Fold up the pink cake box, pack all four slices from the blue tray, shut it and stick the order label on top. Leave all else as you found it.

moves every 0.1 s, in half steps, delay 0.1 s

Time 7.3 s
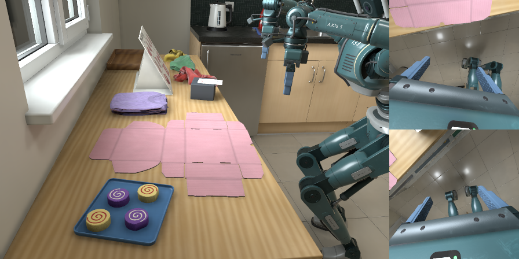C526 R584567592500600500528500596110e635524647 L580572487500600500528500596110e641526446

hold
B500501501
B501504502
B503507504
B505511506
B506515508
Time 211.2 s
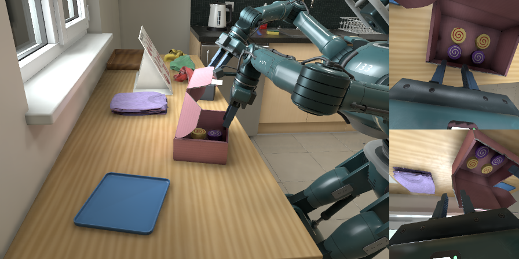C526 R521567515445581481547512412030e602518580 L528594463469595504512500599036e560540387

hold
hold
hold
L494518499500500502530
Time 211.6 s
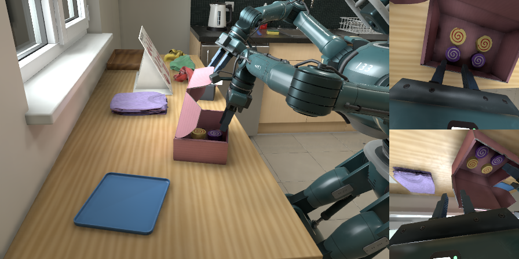C526 R521567515445581481547512412030e603518580 L526597465469595503509500600036e559541389

L486540497
L482554496
L482558496500500502500e496522502
L484552499
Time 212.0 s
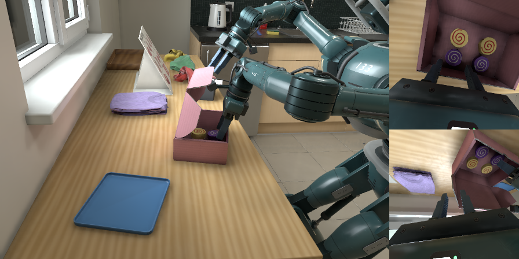C526 R521567515445581481547512412030e603518580 L523606464468595503509500600063e558546390

L488544501
L490538501
L492532501
L496518500
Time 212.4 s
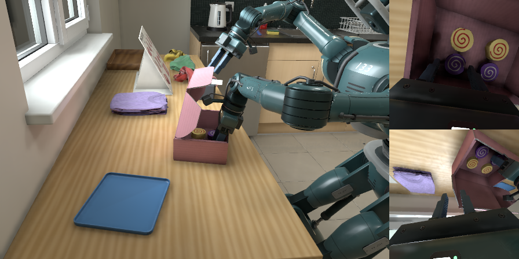C526 R521567515445581481547512412030e603518580 L521614464468595503509500600066e558550391

hold
hold
L500498500500500500496
hold
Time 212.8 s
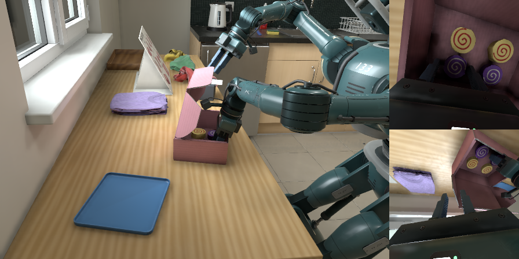C526 R521567515445581481547512412030e603518580 L520617464468595503510500600062e558551391

L500500500500500500496
hold
L500500500500500500496
hold
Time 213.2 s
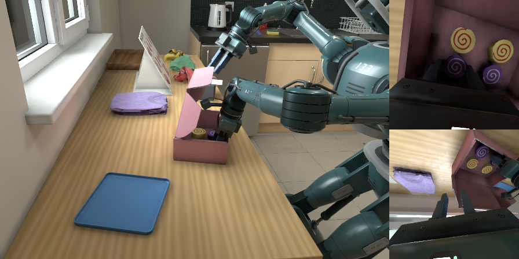C526 R521567515445581481547512412030e603518580 L520617464468595503509500600054e558551391

L500500500500500500496
hold
L500500500500500500496
hold
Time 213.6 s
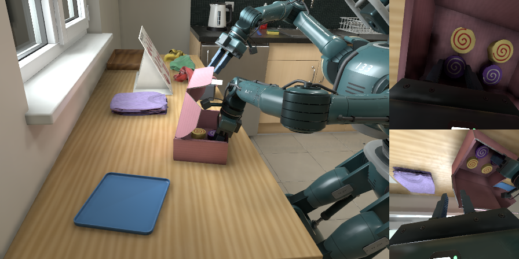C526 R521567515445581481547512412030e603518580 L520617464468595503510500600049e558551391

L500500500500500500496
hold
L500500500500500500496
hold
L500500500500500500497
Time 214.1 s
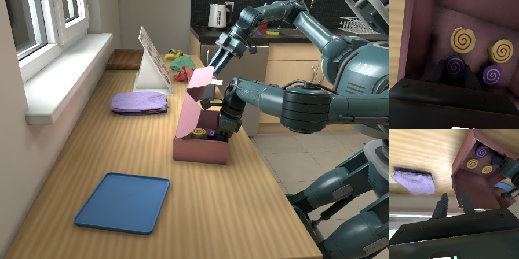C526 R521567515445581481547512412030e603518580 L520617464468595503509500600045e558551391

hold
L498500500
L492500501500500502500
L486500503501500506500
L480500504501500506500
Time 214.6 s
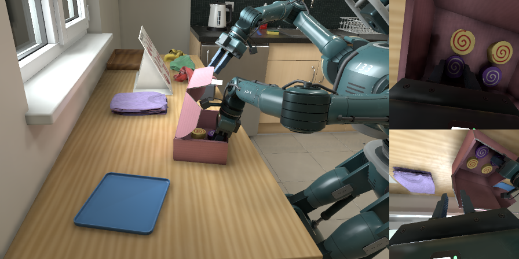C526 R521567515445581481547512412030e603518580 L519617464467594503510500600043e557551391

L478500502501500506500
L478500502501500506500
L482500502501500506500
L490500501
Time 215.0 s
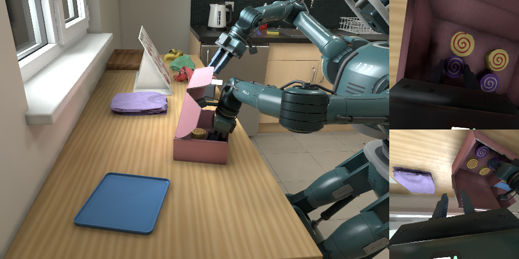C526 R521567515445581481547512412030e603518580 L514616465462592503510501600043e557552392

hold
hold
L500500500500500502523
hold
hold
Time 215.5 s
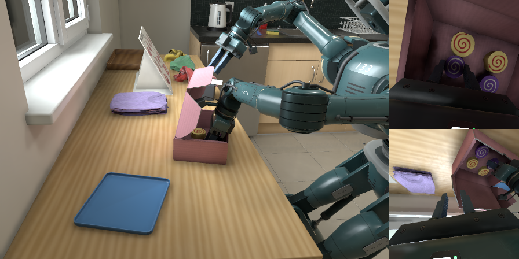C526 R521567515445581481547512412030e603518580 L514616465461592503510500600047e557552392

hold
hold
hold
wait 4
L502496500
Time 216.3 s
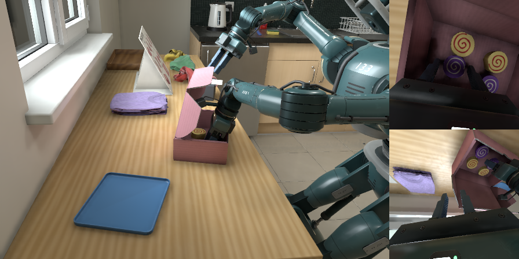C526 R521567515445581481547512412030e603518580 L514616465461592503510500600066e557552392

L510480499
L518462502
L524460520500500498500e499476512
L526470542499500494500e495478533
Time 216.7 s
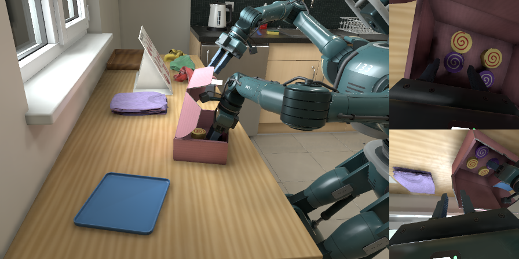C526 R521567515445581481547512412030e603518580 L517610466461592503510500600066e557548392

L527484562499500492500e491488553
L528496572499500492500e490500565
L526504574499500494500e492504569
L522508566499500494500
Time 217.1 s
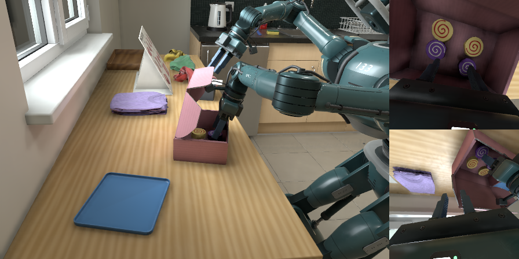C526 R521567515445581481547512412030e603518580 L523608481466594503509500600066e555547406

L510522541
L497534516
L492536503
L494530501
